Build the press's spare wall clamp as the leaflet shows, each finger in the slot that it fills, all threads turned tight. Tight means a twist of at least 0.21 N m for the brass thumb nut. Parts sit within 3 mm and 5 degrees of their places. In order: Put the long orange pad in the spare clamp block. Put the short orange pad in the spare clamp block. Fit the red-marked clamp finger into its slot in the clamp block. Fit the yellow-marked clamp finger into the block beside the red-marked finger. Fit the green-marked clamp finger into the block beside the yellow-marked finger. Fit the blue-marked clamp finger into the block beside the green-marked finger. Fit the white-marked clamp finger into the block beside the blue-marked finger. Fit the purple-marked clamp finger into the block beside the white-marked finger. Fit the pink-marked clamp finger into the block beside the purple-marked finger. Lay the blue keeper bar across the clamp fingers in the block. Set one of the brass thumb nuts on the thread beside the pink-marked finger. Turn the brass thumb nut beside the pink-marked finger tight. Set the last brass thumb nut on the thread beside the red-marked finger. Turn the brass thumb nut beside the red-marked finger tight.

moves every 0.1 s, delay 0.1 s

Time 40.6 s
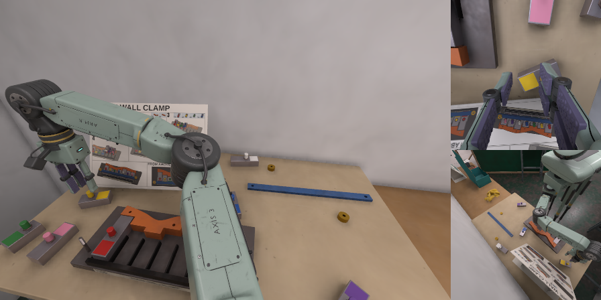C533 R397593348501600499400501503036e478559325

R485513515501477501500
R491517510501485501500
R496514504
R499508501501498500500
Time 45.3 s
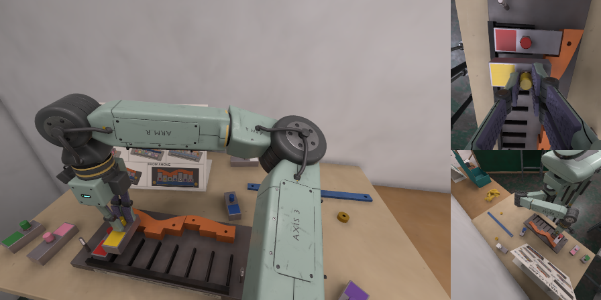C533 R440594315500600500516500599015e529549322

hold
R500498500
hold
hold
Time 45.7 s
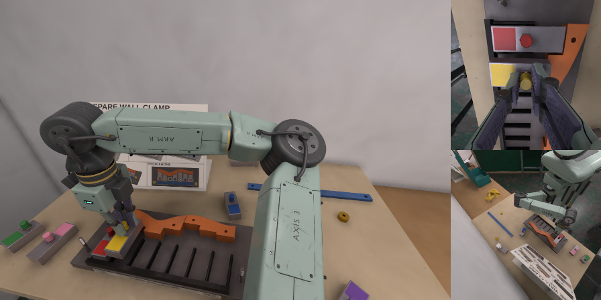C533 R440595315500600500516500599015e529549322

R500498499499500500500
R500498498498499501500
R500500498498499501500
R500502499
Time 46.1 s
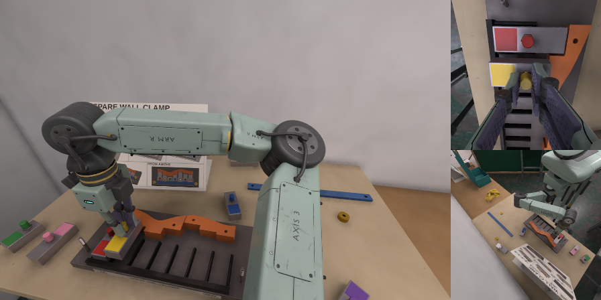C533 R440596315499600498515502599015e529550322

R500503500499500500500
R500503500
R500503500
R501503500
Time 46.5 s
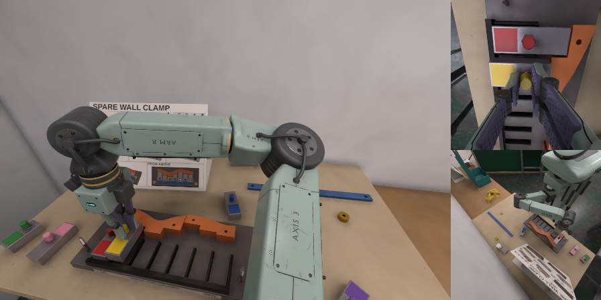C533 R440598315499600498515503599015e530552323

R501502500
R500502501
R500503501
R500503500
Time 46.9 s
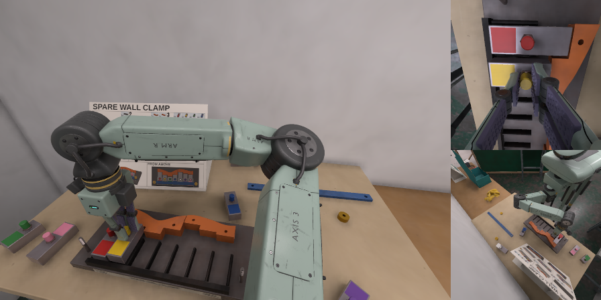C533 R440601315499600497515503599015e530553323

R500503500
R500503500
R500503499
R500503499
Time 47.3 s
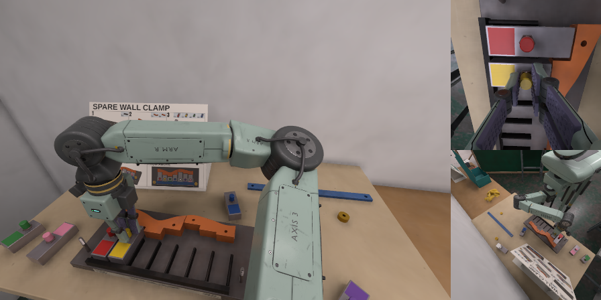C533 R440603315499600498515502599015e530554323

R500502500
hold
hold
R500498500
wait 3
R500500500500500500510
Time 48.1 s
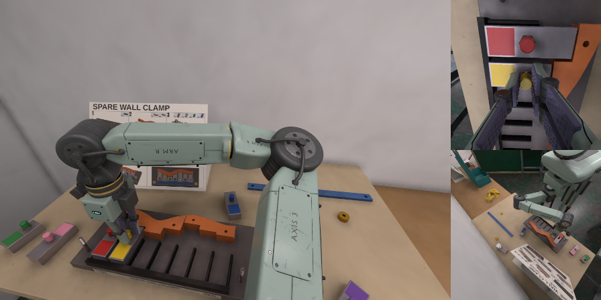C533 R440604315499600498515502599015e530554324

hold
hold
hold
hold
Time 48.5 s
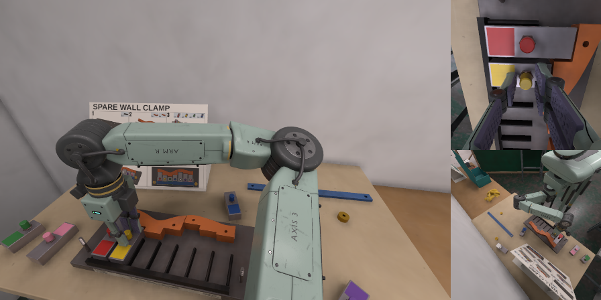C533 R440604315499600498515502599025e530554324

hold
R500499500
R500495500
R499488500
R498479500
R492476501500501500511
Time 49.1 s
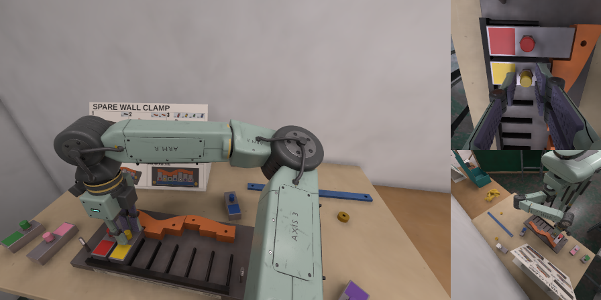C533 R440600315499600498515503599025e529552323

R480482502500502500500
R467492504500502500500
R454498507501503500500
R447500508501505500500
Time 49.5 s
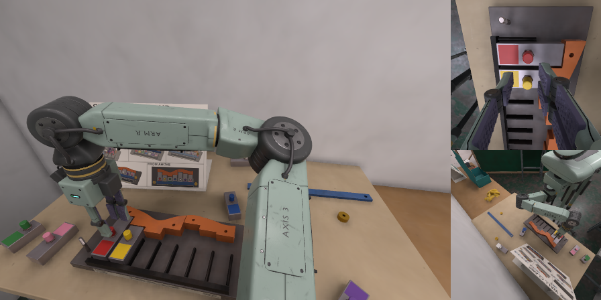C533 R429593317499600497518503598036e516547324

R444500507501505500500
R443500507501505500500
R442500508501505500500
R442500508501504500500
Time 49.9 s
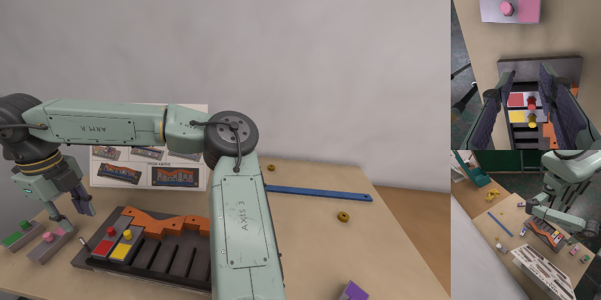C533 R405593320500600498525502597036e491546323

R442500508501504501500
R443501508502505501500
R446502508502505501500
R450506507502504501500
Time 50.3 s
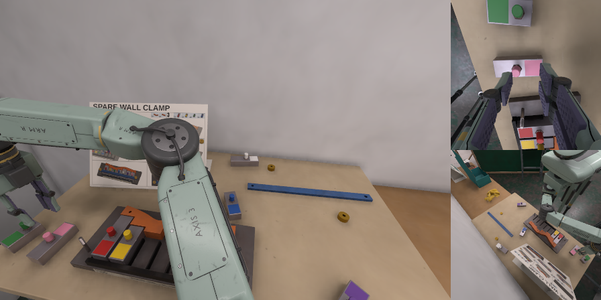C533 R380593323501600499532501595036e465549316

R460513506501503501500
R474517504501502501500
R487516502
R495510502
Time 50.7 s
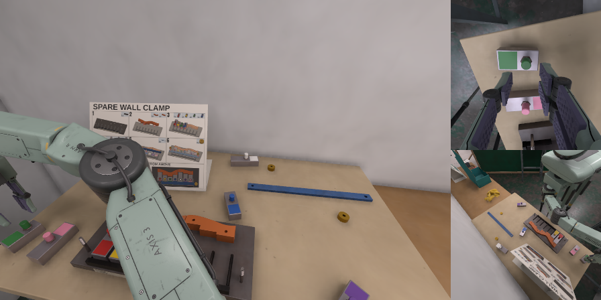C533 R366598325501600499535501594036e453554310

R499505501
hold
hold
R500500500
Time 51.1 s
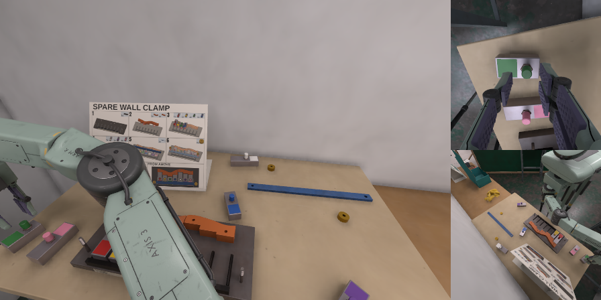C533 R365600325500600500535500594036e453555310

R500501500
R500504500
R501509501
R501516501
R500518500
